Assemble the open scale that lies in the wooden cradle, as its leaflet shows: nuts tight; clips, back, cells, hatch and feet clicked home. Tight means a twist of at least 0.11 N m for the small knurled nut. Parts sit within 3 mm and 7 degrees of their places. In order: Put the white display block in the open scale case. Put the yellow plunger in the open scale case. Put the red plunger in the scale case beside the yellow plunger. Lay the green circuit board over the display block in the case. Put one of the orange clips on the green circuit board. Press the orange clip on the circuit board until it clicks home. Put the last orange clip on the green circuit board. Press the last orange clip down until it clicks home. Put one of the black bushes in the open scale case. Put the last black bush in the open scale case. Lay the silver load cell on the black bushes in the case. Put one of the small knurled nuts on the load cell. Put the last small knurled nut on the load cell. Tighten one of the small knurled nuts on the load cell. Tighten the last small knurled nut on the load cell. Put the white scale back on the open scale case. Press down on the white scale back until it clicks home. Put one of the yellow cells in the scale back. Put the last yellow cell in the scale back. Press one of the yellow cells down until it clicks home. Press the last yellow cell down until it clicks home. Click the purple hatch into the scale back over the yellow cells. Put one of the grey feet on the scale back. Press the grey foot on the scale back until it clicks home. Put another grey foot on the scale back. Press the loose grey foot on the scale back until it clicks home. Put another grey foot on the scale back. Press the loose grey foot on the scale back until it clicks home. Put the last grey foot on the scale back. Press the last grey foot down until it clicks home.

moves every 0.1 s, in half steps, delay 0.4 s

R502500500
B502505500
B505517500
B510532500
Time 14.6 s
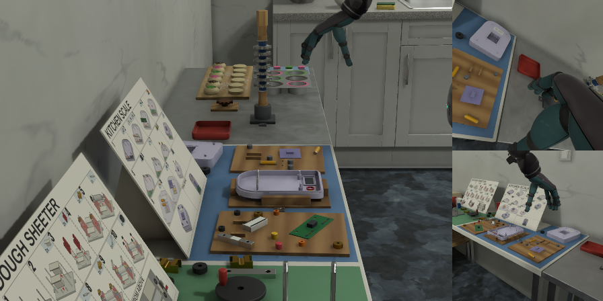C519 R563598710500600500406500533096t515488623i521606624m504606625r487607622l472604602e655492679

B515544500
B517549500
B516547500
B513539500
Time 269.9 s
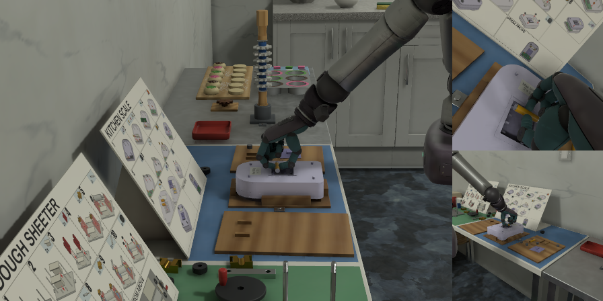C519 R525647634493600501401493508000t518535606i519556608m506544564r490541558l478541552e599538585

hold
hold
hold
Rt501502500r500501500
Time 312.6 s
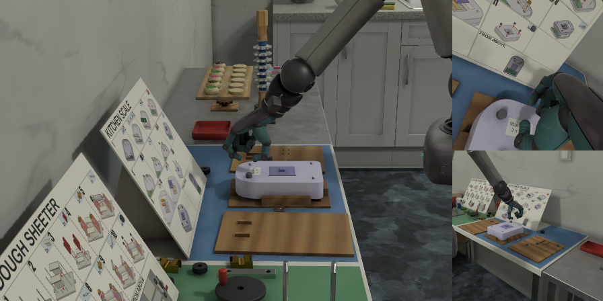C519 R510640634500600500404500529013t517527606i517567608m507543574r490540566l478539559e595522627

R572502619500492500500e540490593
R569516612500492500500e521500570
R565534601500492500500e494510550
R552558579e458524532
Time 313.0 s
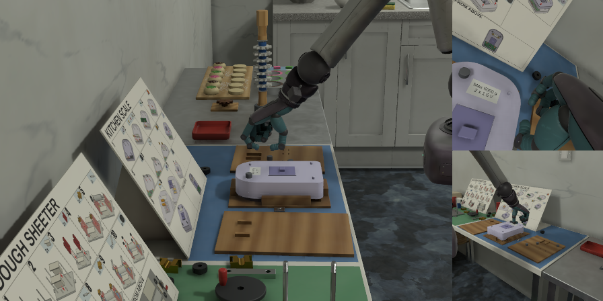C519 R521641653500600500403500524013t517527606i517567608m507543574r490540566l478539559e600519637

R538572557500496500500e434536522
R521570534e429538511
R509556518e439534502
R505534507
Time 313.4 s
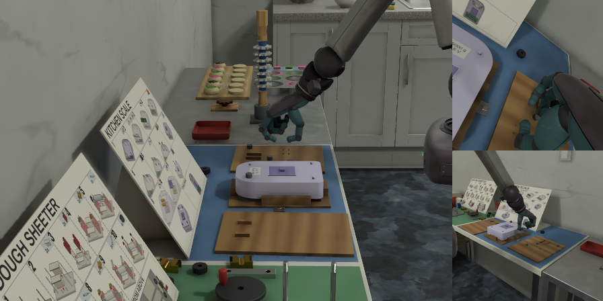C519 R532643672500600500402500519013t517527606i517567608m507543574r490540566l478539559e605518650

hold
hold
R502500500
hold
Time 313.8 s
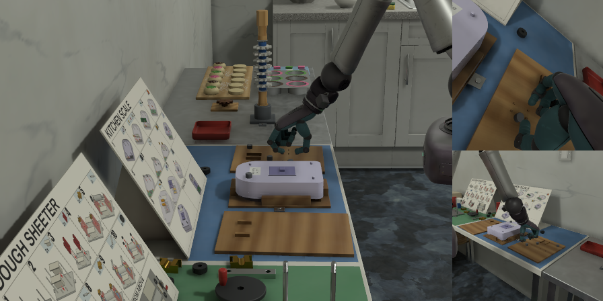C519 R537654679500600499402500517013t517527606i517567608m507543574r490540566l478539559e594524653

hold
hold
hold
R500498498
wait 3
R502510498500498500500
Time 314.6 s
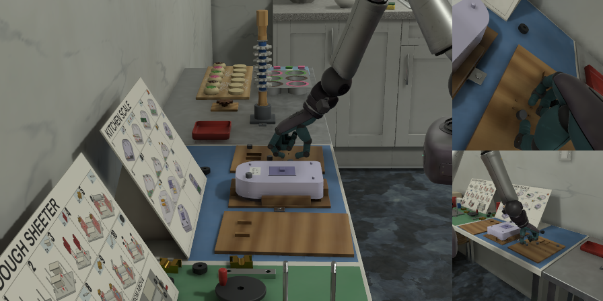C519 R537656680500600500402500518013t517527606i517567608m507543574r490540566l478539559e592525652

R502520498
R502524498
R502518500
hold
R502504500
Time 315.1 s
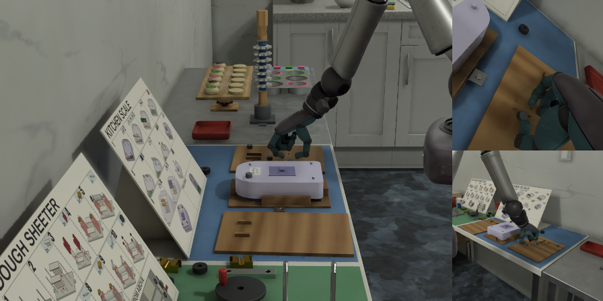C519 R537657679500600500402500517013t517527606i517567608m507543574r490540566l478539559e592525652

hold
hold
hold
Rt500505500i500495500
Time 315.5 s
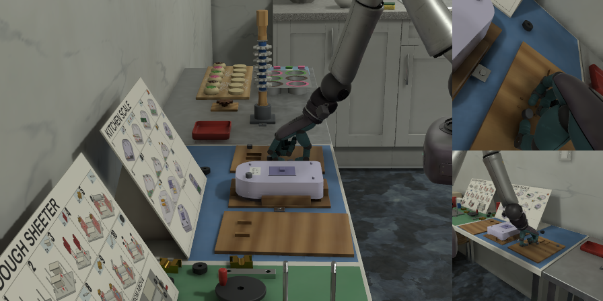C519 R537660679500600500401500517013t517527606i517567608m507543574r490540566l478539559e588527652

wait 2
Ri500496501
Rt500501500i500496501
Rt500502500i500496501
Ri500499500
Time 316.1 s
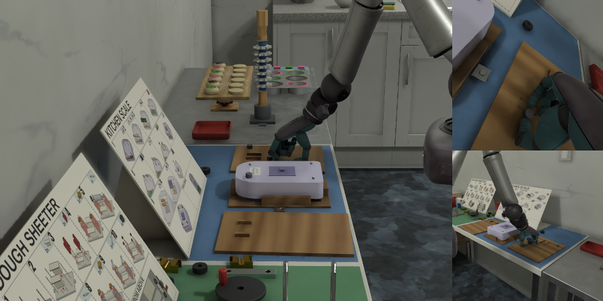C519 R537660679500600500401500517008t517531606i518564607m507543574r490540566l478539559e588528652

Rt500501499i500498499m500500499
Rt501502498i501497498m500500497r500500497l501501498
hold
Rt501503499i501496499m500500497r500500497l501500497
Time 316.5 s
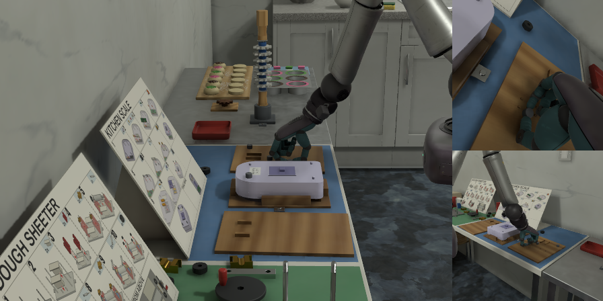C519 R537660679500600500401500517004t517532607i518560608m507543574r490540566l478539559e588527652

Rt500503499m500500497r500500497l500500498
R502496500m500500497l500500498
R502492500i500496499m500500497r500500497l500500498
R502478500m500500497l500501498
